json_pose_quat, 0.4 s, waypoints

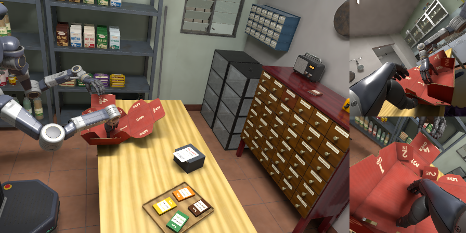R 567 -43 836, 1 0 -100, 5 100 0, 85, tips 15 -4 124, 21 96 125, 5 95 124, -13 97 121, -28 98 106. L 502 182 957, 38 -61 -69, -40 57 -72, 67, tips 15 -5 124, 21 -87 125, 4 -87 125, -13 -88 122, -28 -89 109. Base. Camera 506 -1276 1727, 28 81 -51, 96 -24 15
{"right": {"position": [0.567, -0.043, 0.836], "rotation": [0.003, 0.025, 1.000, 0.001], "gripper": 0.085, "thumb": [0.015, -0.004, 0.124], "index": [0.021, 0.096, 0.125], "middle": [0.005, 0.095, 0.124], "ring": [-0.013, 0.097, 0.121], "little": [-0.028, 0.098, 0.106]}, "left": {"position": [0.502, 0.182, 0.957], "rotation": [0.096, -0.271, 0.880, -0.379], "gripper": 0.067, "thumb": [0.015, -0.005, 0.124], "index": [0.021, -0.087, 0.125], "middle": [0.004, -0.087, 0.125], "ring": [-0.013, -0.088, 0.122], "little": [-0.028, -0.089, 0.109]}, "base": [0.000, 0.000, 0.000]}

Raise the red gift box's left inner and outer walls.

{"right": {"position": [0.565, -0.046, 0.822], "rotation": [-0.002, 0.024, 1.000, -0.012], "gripper": 0.083, "thumb": [0.015, -0.002, 0.125], "middle": [0.004, 0.096, 0.125], "little": [-0.027, 0.098, 0.106]}, "left": {"position": [0.502, 0.092, 0.982], "rotation": [0.077, -0.232, 0.919, -0.309], "gripper": 0.064, "thumb": [0.015, -0.008, 0.124], "ring": [-0.013, -0.087, 0.122]}, "base": [0.001, 0.000, 0.000]}
